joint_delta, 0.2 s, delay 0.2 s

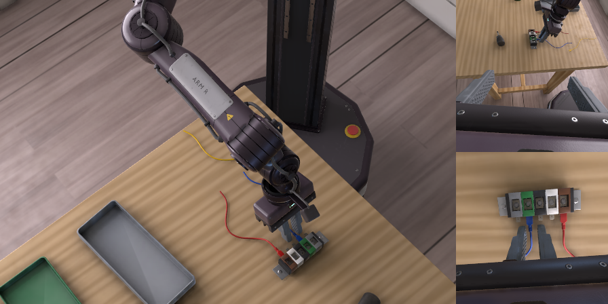R joints 71 0 -81 58 -71 -21 -94, 553 97 22, 16 21 -97, 81 -59 1, 16. L joints 49 134 -58 125 -22 50 -101, 370 388 299, 49 -58 -65, -74 -68 5, 110. Torso joints 758. Camera 1154 159 1381, -48 -14 -87, -23 97 -3

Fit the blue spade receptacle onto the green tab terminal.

R515519516543464499530540 L500500501501500500501500
